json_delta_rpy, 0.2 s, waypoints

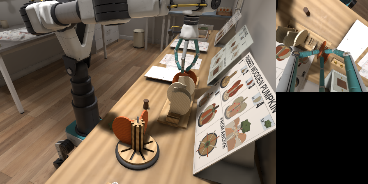R 584 98 950, 0 -1 -100, -11 99 -1, 23, tips 0 -18 200, 16 9 199, -15 9 200. Camera 757 -675 1303, -40 75 -53, 88 48 1

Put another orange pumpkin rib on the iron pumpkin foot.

{"arm": {"position": {"x": 0.6, "y": -0.1, "z": -15.0}, "rotation": {"roll": 0.4, "pitch": -0.3, "yaw": 0.4}, "thumb": {"thumb_x": 0.0, "thumb_y": -0.2, "thumb_z": 0.1}, "index": {"index_x": 0.0, "index_y": -0.3, "index_z": 0.7}, "middle": {"middle_x": -0.8, "middle_y": 0.3, "middle_z": 0.3}}}
